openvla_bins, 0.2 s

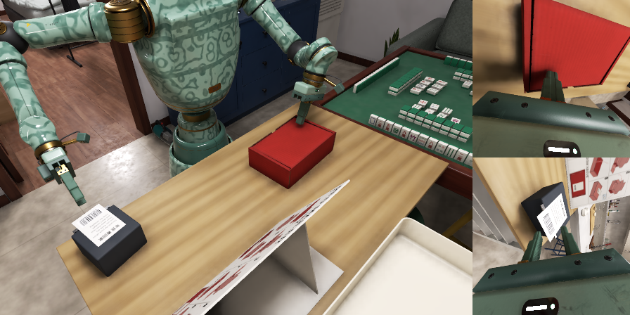R -389 100 763, 57 81 -13, 32 -37 -87, 38. L 207 -120 995, -20 87 44, -72 18 -67, 0. Base. Camera 1442, -5 -76 -65

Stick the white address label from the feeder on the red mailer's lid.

142 147 126 128 128 128 74 131 123 119 126 149 135 1 128 128 128
